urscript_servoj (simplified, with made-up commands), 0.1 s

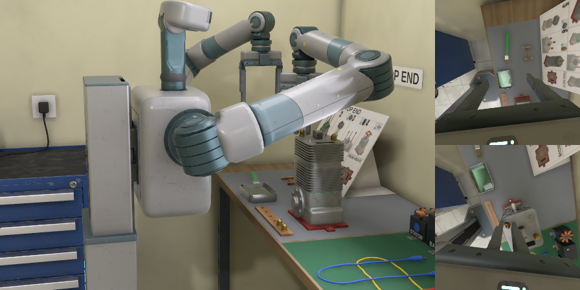R joints 108 -1 -77 96 -71 100 -140, 450 130 1118, 0 0 -100, 87 -49 0, 22. L joints 132 72 -96 115 117 -114 -43, 421 434 1165, 0 0 -100, 100 -2 0, 108. Torso joints 651. Base. Camera -190 -1444 1428, 23 95 -21, 97 -24 0
right: servoj([1.8868, -0.0114, -1.3368, 1.6707, -1.2313, 1.7506, -2.4520])
right: rq_move(211)
left: servoj([2.2952, 1.2533, -1.6677, 2.0081, 2.0442, -1.9969, -0.7456])
left: rq_move(41)
set_torso([0.651])
set_base([0.000, 0.000, 0.0000])

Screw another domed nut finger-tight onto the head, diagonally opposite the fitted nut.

right: servoj([1.9226, -0.0054, -1.3804, 1.6710, -1.2028, 1.7069, -2.0571])
right: rq_move(255)
